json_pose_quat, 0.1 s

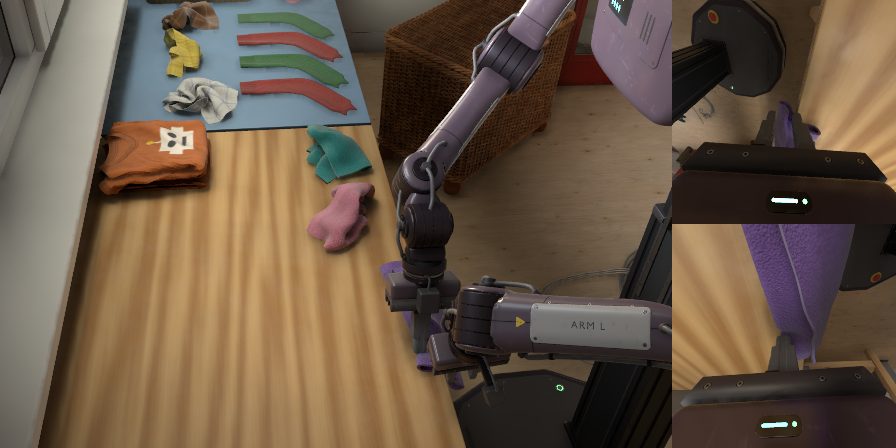R 378 68 780, 4 34 -94, -100 0 -4, 0. L 328 139 789, -10 -31 -95, 99 0 -10, 24. Base. Camera 645 842 1717, -12 -75 -65, -99 13 3
{"right": {"position": [0.378, 0.068, 0.780], "rotation": [0.137, -0.699, 0.694, 0.110], "gripper": 0.000}, "left": {"position": [0.328, 0.139, 0.789], "rotation": [0.075, 0.690, 0.704, -0.147], "gripper": 0.024}, "base": [0.000, 0.000, 0.000]}

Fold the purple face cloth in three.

{"right": {"position": [0.377, 0.068, 0.777], "rotation": [0.135, -0.699, 0.693, 0.110]}, "left": {"position": [0.327, 0.135, 0.773], "rotation": [0.076, 0.690, 0.705, -0.147]}}
